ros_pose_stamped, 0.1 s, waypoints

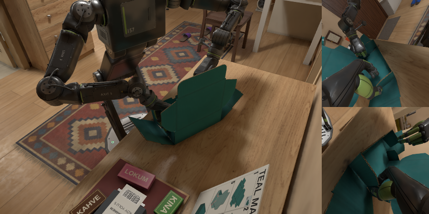R 460 -104 37, 51 -14 -85, 0 99 -16, 0, tips 14 41 124, 17 54 125, 5 51 123, -10 43 56, -22 42 51. L 398 139 98, 21 4 -98, 0 100 4, 30, tips 15 -24 124, 24 -69 125, 7 -69 125, -10 -40 66, -22 -39 59. Base. Camera 1005 -491 752, -62 41 -67, 57 82 -3
right_pose: {position: {x: 0.4602, y: -0.1039, z: 0.0371}, orientation: {x: -0.019, y: 0.961, z: -0.080, w: 0.265}}
right_gripper: {position: 0.0000}
right_thumb: {thumb_x: 0.0141, thumb_y: 0.0406, thumb_z: 0.1237}
right_index: {index_x: 0.0173, index_y: 0.0535, index_z: 0.1248}
right_middle: {middle_x: 0.0055, middle_y: 0.0513, middle_z: 0.1234}
right_ring: {ring_x: -0.0105, ring_y: 0.0427, ring_z: 0.0563}
right_little: {little_x: -0.0219, little_y: 0.0416, little_z: 0.0513}
left_pose: {position: {x: 0.3980, y: 0.1392, z: 0.0983}, orientation: {x: 0.001, y: 0.994, z: 0.021, w: 0.105}}
left_gripper: {position: 0.0301}
left_thumb: {thumb_x: 0.0152, thumb_y: -0.0238, thumb_z: 0.1244}
left_index: {index_x: 0.0237, index_y: -0.0691, index_z: 0.1253}
left_middle: {middle_x: 0.0065, middle_y: -0.0688, middle_z: 0.1253}
left_ring: {ring_x: -0.0096, ring_y: -0.0404, ring_z: 0.0662}
left_little: {little_x: -0.0215, little_y: -0.0393, little_z: 0.0595}
base: {forward: 0.0000, left: 0.0000, turn_left: 0.000}

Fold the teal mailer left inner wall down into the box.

right_pose: {position: {x: 0.4614, y: -0.1054, z: 0.0336}, orientation: {x: -0.018, y: 0.962, z: -0.082, w: 0.261}}
right_thumb: {thumb_x: 0.0191, thumb_y: 0.0716, thumb_z: 0.1077}
right_index: {index_x: 0.0193, index_y: 0.0362, index_z: 0.1169}
right_middle: {middle_x: 0.0051, middle_y: 0.0413, middle_z: 0.1187}
right_ring: {ring_x: -0.0102, ring_y: 0.0429, ring_z: 0.0557}
right_little: {little_x: -0.0214, little_y: 0.0416, little_z: 0.0513}
left_pose: {position: {x: 0.3967, y: 0.1420, z: 0.0808}, orientation: {x: -0.004, y: 0.996, z: 0.023, w: 0.085}}
left_gripper: {position: 0.0221}
left_thumb: {thumb_x: 0.0153, thumb_y: -0.0279, thumb_z: 0.1235}
left_index: {index_x: 0.0237, index_y: -0.0669, index_z: 0.1248}
left_middle: {middle_x: 0.0065, middle_y: -0.0670, middle_z: 0.1243}
left_ring: {ring_x: -0.0096, ring_y: -0.0404, ring_z: 0.0659}
left_little: {little_x: -0.0212, little_y: -0.0393, little_z: 0.0591}
base: {forward: 0.0000, left: -0.0001, turn_left: 0.000}
